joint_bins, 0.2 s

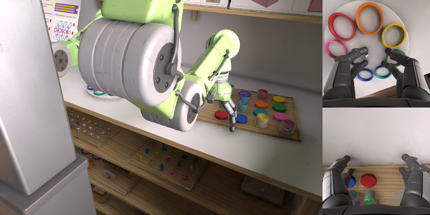R joints -1 -34 67 69 135 127 36, 415 -189 819, 0 0 -100, -17 99 0, 119, tips 18 -68 147, 18 67 147, -18 68 146, -18 -68 146. L joints 10 -26 65 65 47 -130 93, 440 262 828, 0 1 -100, -57 -82 0, 38, tips 18 27 146, 18 -27 147, -18 -28 147, -18 21 145. Torso joints 717. Base. Camera -256 -385 1277, 74 43 -52, 51 -86 1

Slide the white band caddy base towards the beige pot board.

131 106 130 147 129 127 126 242 128 128 128 128 128 128 128 128 128 128 128 128 119 114 133 136 128 129 136 87 129 129 129 128 128 128 128 128 128 128 130 129 128 128 128 128
